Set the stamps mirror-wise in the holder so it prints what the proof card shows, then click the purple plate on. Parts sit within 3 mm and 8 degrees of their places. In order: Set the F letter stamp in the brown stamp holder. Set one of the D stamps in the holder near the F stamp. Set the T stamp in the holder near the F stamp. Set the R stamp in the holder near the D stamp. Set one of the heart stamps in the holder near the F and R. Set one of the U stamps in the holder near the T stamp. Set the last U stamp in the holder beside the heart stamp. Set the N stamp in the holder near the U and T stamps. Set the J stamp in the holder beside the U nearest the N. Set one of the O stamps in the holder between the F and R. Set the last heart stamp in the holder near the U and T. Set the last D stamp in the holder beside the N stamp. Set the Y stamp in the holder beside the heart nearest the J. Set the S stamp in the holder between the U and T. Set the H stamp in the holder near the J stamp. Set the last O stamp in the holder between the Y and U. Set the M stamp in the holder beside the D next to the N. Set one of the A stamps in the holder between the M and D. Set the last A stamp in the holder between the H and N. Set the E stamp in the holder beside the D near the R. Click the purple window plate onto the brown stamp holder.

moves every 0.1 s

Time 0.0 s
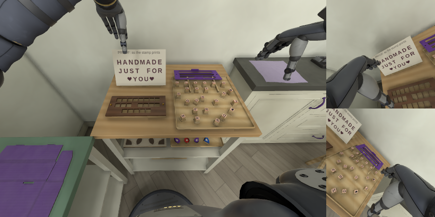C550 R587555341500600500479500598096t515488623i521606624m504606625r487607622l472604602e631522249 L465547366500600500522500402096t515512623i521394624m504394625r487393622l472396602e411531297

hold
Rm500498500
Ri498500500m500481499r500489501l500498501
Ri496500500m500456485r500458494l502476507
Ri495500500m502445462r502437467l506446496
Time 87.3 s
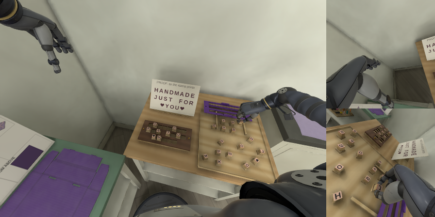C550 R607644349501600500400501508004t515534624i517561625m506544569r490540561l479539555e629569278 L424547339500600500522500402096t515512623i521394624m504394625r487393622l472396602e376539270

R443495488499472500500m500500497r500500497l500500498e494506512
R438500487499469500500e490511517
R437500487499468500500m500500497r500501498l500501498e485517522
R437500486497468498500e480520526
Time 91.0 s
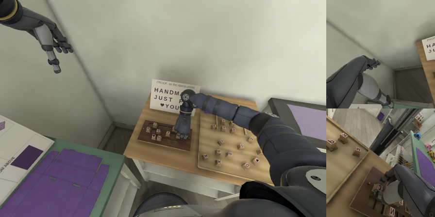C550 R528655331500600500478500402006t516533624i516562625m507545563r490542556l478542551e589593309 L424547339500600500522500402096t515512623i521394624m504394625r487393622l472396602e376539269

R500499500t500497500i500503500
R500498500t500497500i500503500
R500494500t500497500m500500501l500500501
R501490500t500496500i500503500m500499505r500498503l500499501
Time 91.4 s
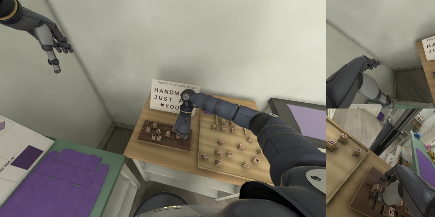C550 R528653331500600500478500402011t516529624i516566625m507545563r490542556l478542551e590593309 L424547339500600500522500402096t515512623i521394624m504394625r487393622l472396602e376539269

R505482499500502500500t499495500i499503500m500500506r500499506l501498505
R511477498500506500500i499503500m500500506r500499505l501497505
R525481496500512500500m500499506r500500503l501499505
R541490494500519500500r500500502l500500504
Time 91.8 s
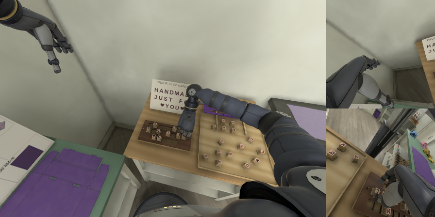C550 R533645330500600500469501405017t515525624i515569625m507544571r490540562l479539556e598589306 L425547339500600500522500402096t515512623i521394624m504394625r487393622l472396602e377539269

R554497492500525500500r500500502
R561500491500528501500m500500502r500500502l500500502e554474458
R564503491500529501500r500500502e549467457
R562507491499529500500r500500502
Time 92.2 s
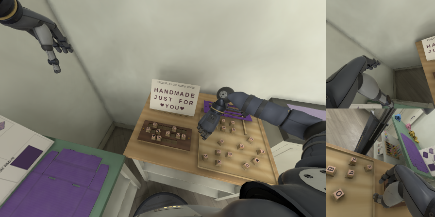C550 R558645327500600500434500425017t515524624i515570626m507543574r490540564l479539559e619579289 L424547339500600500522500402096t515512623i521394624m504394625r487393622l472396602e376539269

R553512492500525500500
R543516495500520500500
R527513497500513500500
R514508498500507500500
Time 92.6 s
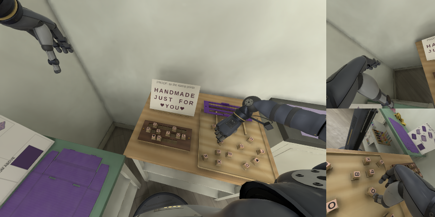C550 R577651325500600500414500448017t515524624i515570625m507543574r490540566l479539559e628569278 L424547339500600500522500402096t515512623i521394624m504394625r487393622l472396602e376539269

R505504499
hold
R499500500
hold
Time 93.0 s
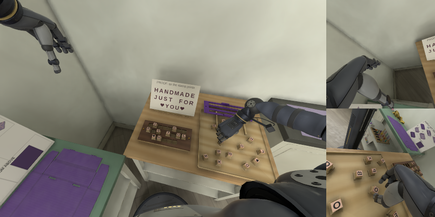C550 R578652324500600500413500450017t515524624i515570625m507543574r490540566l479539559e629569277 L424547339500600500522500402096t515512623i521394624m504394625r487393622l472396602e376539269

Rt500502500i500497500
R500504500t500504499i500495499m500501500
R499508500t500502500i500498500
R499512500t500505499i500495499
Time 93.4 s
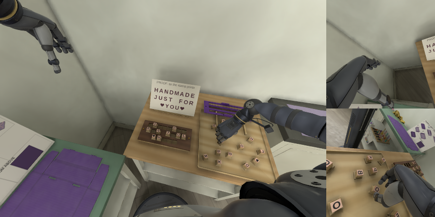C550 R578654324500600500413500450013t515527624i515567625m507544574r490540566l479539559e628570277 L424547339500600500522500402096t515512623i521394624m504394625r487393622l472396602e376539269

R499512501t500501500i500498500
R500510501t500503500i500496500
R500507500500499500500t500502501i500497501
Ri501496501
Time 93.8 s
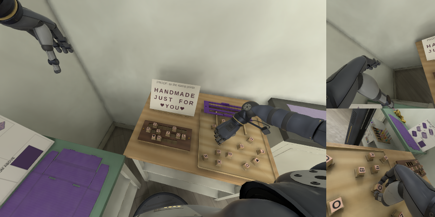C550 R578658324500600500414500449008t515530624i515562626m507544574r490540566l479539559e627573278 L424547339500600500522500402096t515512623i521394624m504394625r487393622l472396602e376539269

R500501500t500503500i501495500
Rt500505500i501495500
R500499500t500505499i500494498
R500496500t501511497i502488496m500500497r500500498l500500498
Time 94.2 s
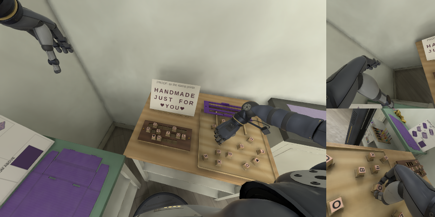C550 R578658324500600500414500449006t515531625i515560626m507544574r490540566l479539559e627573278 L425547339500600500522500402096t515512623i521394624m504394625r487393622l472396602e376539269

R500491500t502517494i503483493r500500497
R498480500t502518494m500500497l501500497
R493471501500498500500t502518494i503482493m500500497r500500497
R481471503500495499500m500500497r500500497l501501498
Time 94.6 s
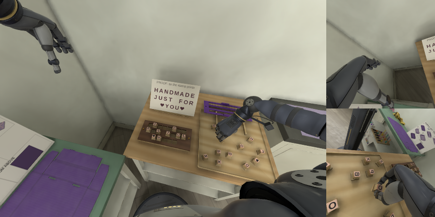C550 R576649325500600500415500448005t515532624i517559626m507544570r490540562l479539556e628569278 L424547339500600500522500402096t515512623i521394624m504394625r487393622l472396602e376539269

R468477505500492499500m500500497r500500497l500500498
R453487508500489500500m500500497r500500497l500500498
R443496511500486501500e473529533
R438500511499485500500i501482493m500500497r500501497l500501498
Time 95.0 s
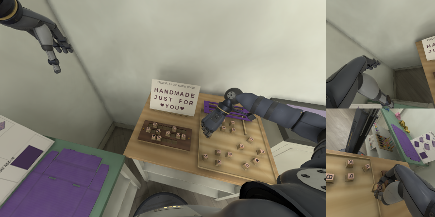C550 R555644329500600500426500433005t515532624i518559626m507544566r491540559l479540554e621577287 L424547339500600500522500402096t515512623i521394624m504394625r487393622l472396602e376539269

R438500511500485500500
R437500511500484499500m500500497l500501498
R437499510500484498500m500501498r499501499
R436499510500485497500
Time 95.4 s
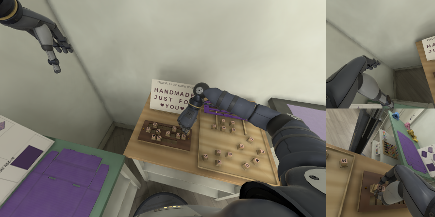C550 R528644333502600500443501418005t515532624i516559625m507545563r490541557l478541552e600589304 L424547339500600500522500402096t515512623i521394624m504394625r487393622l472396602e376539269

R436500511499485495500e433507537
R436500511499484493500r500502499l500501499e426500535
R436500510500484492500
R438500509501486492500
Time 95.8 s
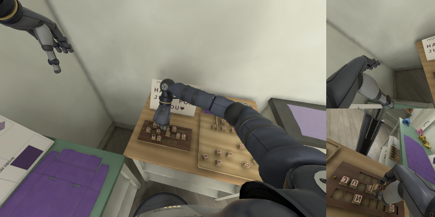C550 R500644337513599500464505407005t515532624i516559625m507545563r490543556l478542551e569590318 L425547339500600500522500402096t515512623i521394624m504394625r487393622l472396602e376539269

R444500508502487492500
R457503506502490493500
R471506503502494494500
R486511502501497496500
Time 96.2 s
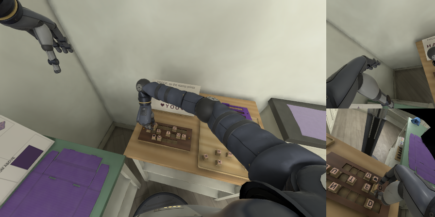C550 R484646340523597504477510403005t515532624i516559625m507545563r490543556l478542551e541586321 L425547339500600500522500402096t515512623i521394624m504394625r487393622l472396602e377539269

R496515501501498498500
R500513500
R501508500
R500504500
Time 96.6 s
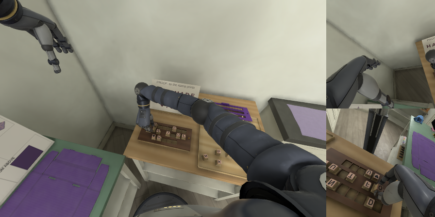C550 R484650340524597505478511403005t515532624i516559625m507545563r490543556l478542551e536587319 L425547339500600500522500402096t515512623i521394624m504394625r487393622l472396602e376539269

hold
hold
hold
R501502499500501500500
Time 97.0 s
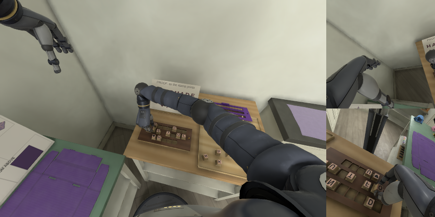C550 R484651340524597505478511403005t515532624i516559625m507545563r490543556l478542551e536588319 L425547339500600500522500402096t515512623i521394624m504394625r487393622l472396602e376539269

R501504498500502500500
R501505499
R500505500500501500500
R499504499
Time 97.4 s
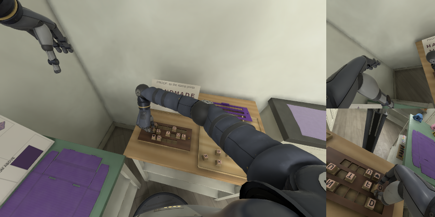C550 R484653340524597505476511403005t515532624i516559625m507545563r490543556l478542551e536589319 L424547339500600500522500402096t515512623i521394624m504394625r487393622l472396602e376539269

R498502499
R498502499500500501500
R500502500500500502500
R503503500499499507500
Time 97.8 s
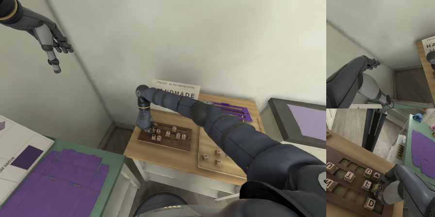C550 R483654340522597505476510403005t516532624i516559625m507545563r490543556l478542551e536589319 L425547339500600500522500402096t515512623i521394624m504394625r487393622l472396602e376539269

R505504501497499512500
R506505501497499515500
R506504501497500515500
R504502500498500510500
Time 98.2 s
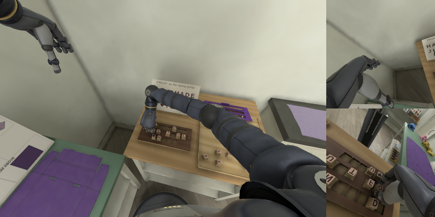C550 R485656340501600500476501403005t515532624i516559625m507545563r490543556l478542551e546593318 L424547339500600500522500402096t515512623i521394624m504394625r487393622l472396602e376539269

Re506499501
hold
hold
Rt502514496i502487496
Rt501505499i501496499
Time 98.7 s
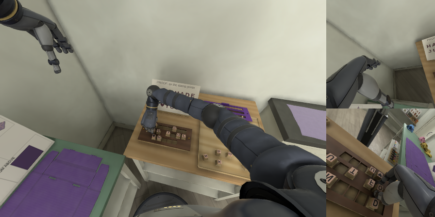C550 R485656340500600500476500403005t515532624i516559626m507545563r490543556l478542551e547593318 L425547339500600500522500402096t515512623i521394624m504394625r487393622l472396602e376539269

R500499500t500499500i500501500
Rt500498500i500502500
Rt500497500i499503500
R500498500t500496500i499504500
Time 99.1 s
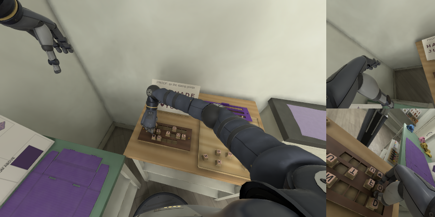C550 R485656340500600500476500403009t515529625i515562626m507545563r490543556l478542551e547593318 L424547339500600500522500402096t515512623i521394624m504394625r487393622l472396602e376539269

R501495500t500496500i500505500m500498503r500498504l500498504
R501490500t500499500m500499503l500499503
R504481499t500497500i500505500m499499507r500498507l501498506
R510474497500501500500t500498500r500500504l500500503
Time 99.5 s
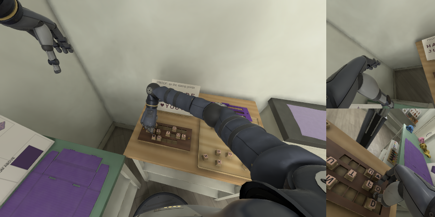C550 R486651340500600500476500403014t515526625i515567626m507544567r490541560l478540555e550592319 L425547339500600500522500402096t515512623i521394624m504394625r487393622l472396602e376539269

R524479492500504500500m500500503r500500504l500500503
R540488487500507500500m500500502r500500502l500500502
R555495482499509500500m500500502r500500502
R565499479499510500500m500500502r500500502e573501479
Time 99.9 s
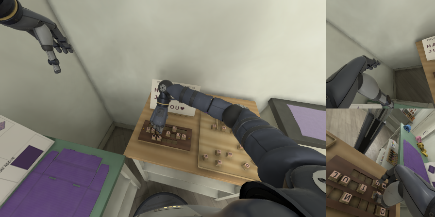C550 R502644335500600501467501405017t515524625i515570626m506543571r490541564l478540558e571593317 L425547339500600500522500402096t515512623i521394624m504394625r487393622l472396602e376539269

R569501478499511500500m500500502l501500501e575495473
R569500477499511500500m500500502r500499501
R569500477500511500500m500500502l500499501
R569500477500511500500l500499501
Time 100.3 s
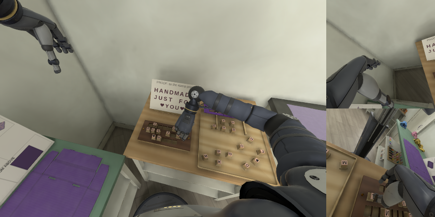C550 R531644325500600501452500412017t515524625i515570626m506543573r490540566l479540559e602589303 L424547339500600500522500402096t515512623i521394624m504394625r487393622l472396602e376539269

R570500478499511500500
R570500478499511500500
R570500478499511500500
R569500478500511499500
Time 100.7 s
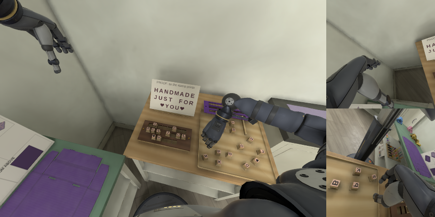C550 R562645316499600500438500422017t515524625i515570626m506543574r490540566l479539560e625574283 L424547339500600500522500402096t515512623i521394624m504394625r487393622l472396602e376539269

R569500477500511499500
R569500477499511500500
R569503478499511500500
R567507479500510500500
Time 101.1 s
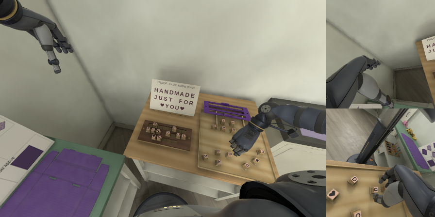C550 R592645306500600500426500433017t515524625i515570626m506543574r490540566l479539560e634552268 L424547339500600500522500402096t515512623i521394624m504394625r487393622l472396602e376539269

R559512481500509500500
R547515485500507500500
R530513491500504499500
R515508496500502499500
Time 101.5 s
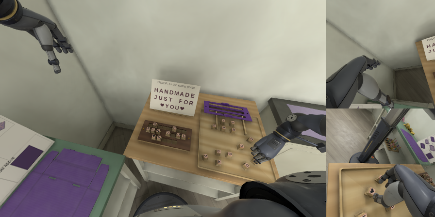C550 R613651300500600500419500441017t515524625i515570626m506543574r490540566l479539560e634545265 L424547339500600500522500402096t515512623i521394624m504394625r487393622l472396602e376539269

R504503498
hold
hold
hold
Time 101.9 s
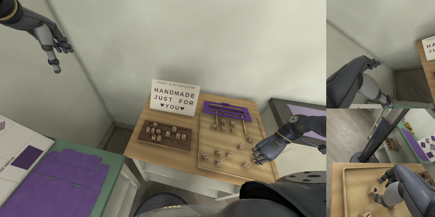C550 R614651299500600500418500442017t515524625i515570626m506543574r490540566l479539560e634545265 L424547339500600500522500402096t515512623i521394624m504394625r487393622l472396602e376539269

R500505500t500501500i500498500
R500510501500499500500t500506499i500493499l500500499
R500512501t500502500i500497500l501500500
R500512501t500506499i500494499r500500499l500500499
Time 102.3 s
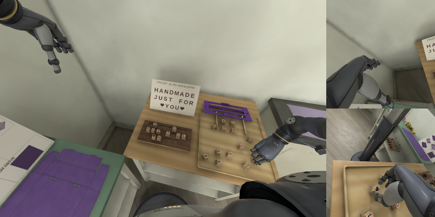C550 R614655300500600500419500441012t515528624i515566625m506543574r490540566l479539559e634548266 L424547339500600500522500402096t515512623i521394624m504394625r487393622l472396602e376539269

R500511500t500502500i500497500r500501500l500500501
R500508500t500503500i500495500
R500504500t500503500i500496500r500500501
Rt500503500i501495500
